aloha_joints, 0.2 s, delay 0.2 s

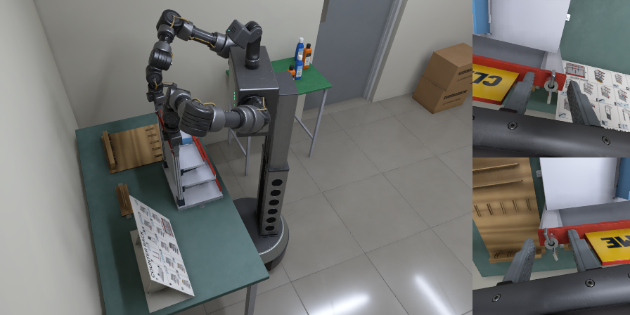R joints 118 2 -106 96 -72 26 163, 487 -12 1256, 1 1 -100, -36 93 0, 47. L joints 131 39 -119 132 -67 21 -166, 414 258 1256, 2 -2 -100, -25 97 -2, 47. Torso joints 924. Base. Camera 320 1462 2428, -10 -69 -72, -99 12 3
[2.295, 0.677, -2.084, 2.299, -1.167, 0.369, -2.896, 0.43, 2.067, 0.031, -1.845, 1.671, -1.255, 0.459, 2.845, 0.43, 0.924, 0.000, 0.000, 0.000]

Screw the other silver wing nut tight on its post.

[2.295, 0.674, -2.087, 2.299, -1.165, 0.367, -2.468, 0.43, 2.093, 0.026, -1.889, 1.676, -1.201, 0.483, 2.423, 0.43, 0.925, 0.000, 0.000, 0.000]
